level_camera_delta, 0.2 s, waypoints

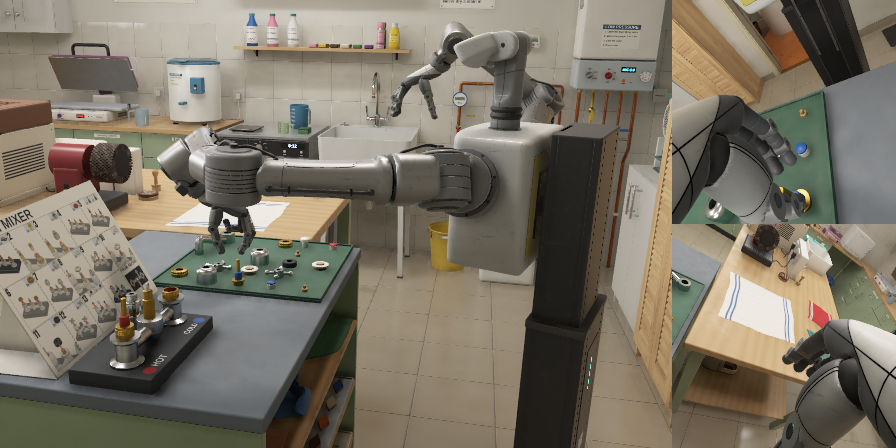R 231 227 1919, 0 100 0, -86 0 52, 104, tips 9 -10 133, 25 112 135, 7 113 135, -11 113 131. L -237 491 1452, 1 100 0, -98 1 -20, 28, tips 15 -28 135, 25 -73 136, 7 -73 135, -11 -43 71. Base. Camera 1464, 0 28 96, 100 -2 0

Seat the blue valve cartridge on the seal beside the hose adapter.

R500500501500500500500 L511511532501505500499t501500499i500500499r500500500 B500500500
